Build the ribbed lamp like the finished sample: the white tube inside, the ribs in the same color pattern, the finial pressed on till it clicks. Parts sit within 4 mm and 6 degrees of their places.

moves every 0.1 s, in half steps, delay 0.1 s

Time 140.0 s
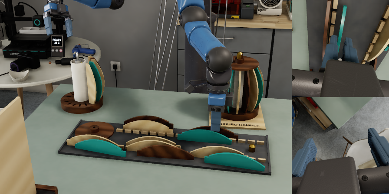C526 R406637679514585449434469431094e460615751 L552672536500600500479500402013e541605615

L498540503
L500532500
L500518500
hold
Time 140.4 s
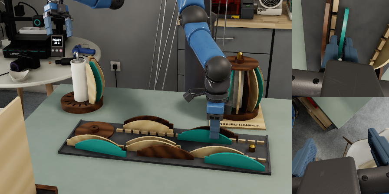C526 R406637679514585449434469431094e460615751 L552680537500600500478500403013e541604614

hold
L500500500500500500487
L500500500
hold
hold
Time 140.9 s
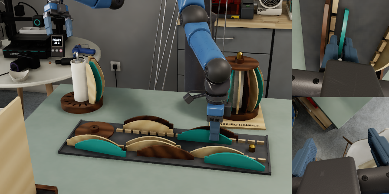C526 R406637679514585449434469431094e460615751 L552681537500600500478500403013e541604614

hold
hold
hold
hold
L500476500
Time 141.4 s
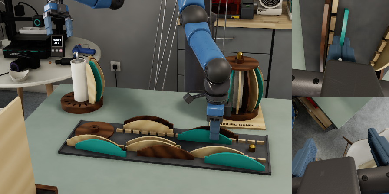C526 R406637679514585449434469431094e460615751 L552681537500600500478500403005e541604614

L499450502
L489432504497502498500
L477428510493506492500
L453440522485514486500
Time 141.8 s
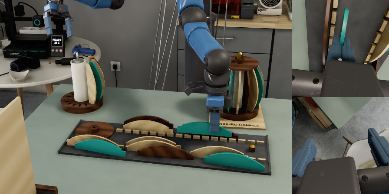C526 R406637679514585449434469431094e460615751 L551672537501600499477499403005e540606617

L428456531481520483500
L416464537477520480500
L414468540477522480500
L414472543477522480500
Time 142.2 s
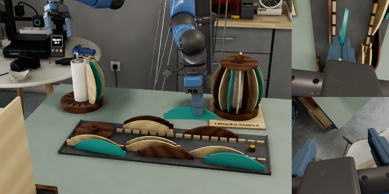C526 R406637679514585449434469431094e460615751 L537660543512598484464489407005e532616631

L415474545477522480500
L414476550476522482500
L415478551476524482500
L417482555476524482500
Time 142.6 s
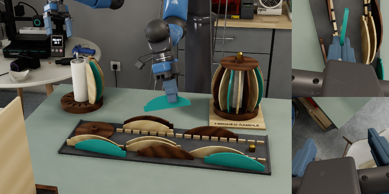C526 R406637679514585449434469431094e460615751 L518654553522591464447480417005e525623648

L421484558478524483500
L424486560478524483500
L428488561478524483500
L433488564477524485500
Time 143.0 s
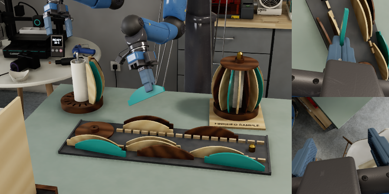C526 R406637679514585449434469431094e460615751 L500651566526579444430476433005e526626664

L436490567477526485500
L442490572478526486500
L448490574478526486500
L456490574478526486500
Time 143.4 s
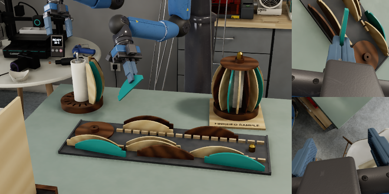C526 R406637679514585449434469431094e460615751 L486648581522564427416475453005e533627674

L460492575477526487500
L466492577477526487500
L469492580477528487500
L472492582477528487500
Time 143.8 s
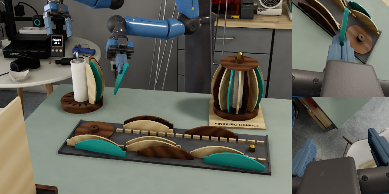C526 R406637679514585449434469431094e460615751 L476646598512548413406478475005e544626678

L472494582479528489500
L469496582477526490500
L467498583477526490500
L459498582476526489500
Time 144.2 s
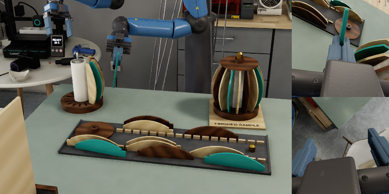C526 R406637679514585449434469431094e460615751 L470644617495531405401484499005e552625674

L454498580475526491500
L443500575475526493500
L433502564475526493500
L427502552476524495500
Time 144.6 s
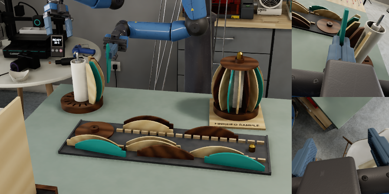C526 R406637679514585449434469431094e460615751 L459644635477513404403492522005e549625669

L428504535479522494500
L445510496488514496500
L466514459
L481514450500500500500
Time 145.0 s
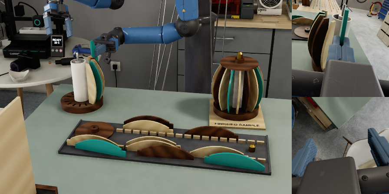C526 R406637679514585449434469431094e460615751 L445645641463500407407500537005e540626671

L489512459
L495506476
hold
hold
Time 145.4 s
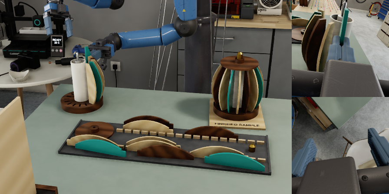C526 R406637679514585449434469431094e460615751 L441647633463500407407500537005e539626672

hold
L498504493
L493510487
L495514491
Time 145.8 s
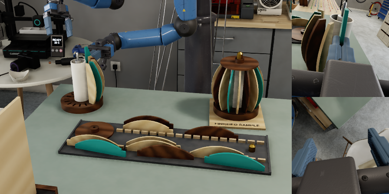C526 R406637679514585449434469431094e460615751 L441648632463500407407500537005e539626673

L500516497
L500516500
L500512500
L502510501
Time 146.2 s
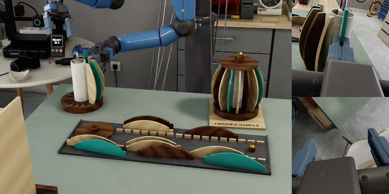C526 R406637679514585449434469431094e460615751 L440651631463500407407500537005e537627673

L502510501
L500508500
hold
hold
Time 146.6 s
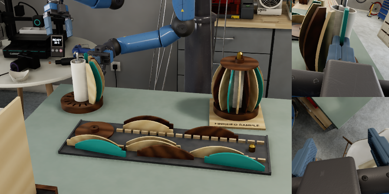C526 R406637679514585449434469431094e460615751 L440653631463500407407500537005e537627673

hold
L502506501
L502512501502504501500
L506508499502512501500
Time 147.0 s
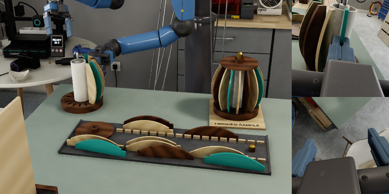C526 R406637679514585449434469431094e460615751 L440654631462500407407500538005e536627673

L508502499500518500500
L511500496500524500500
L513500493500530500500
L515500491500534500500
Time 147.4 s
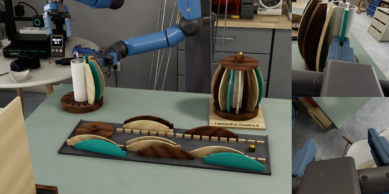C526 R406637679514584448434469431094e460615751 L442655630450500414414500550005e544626672

L513500490500534500500
L512500491500530500500
L508500493500526500500
L504500495500520500500
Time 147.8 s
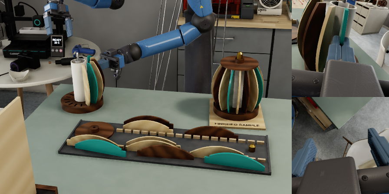C526 R407637679514585449434469431094e460615751 L445655628432500427427500568005e557623675

L502500497500514500500
hold
hold
hold
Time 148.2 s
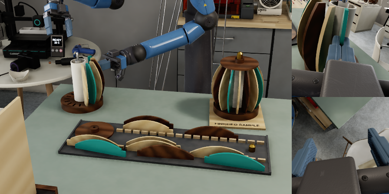C526 R406637679514584448434469431094e460615751 L446655627427501432432500573005e561622678

hold
hold
hold
hold
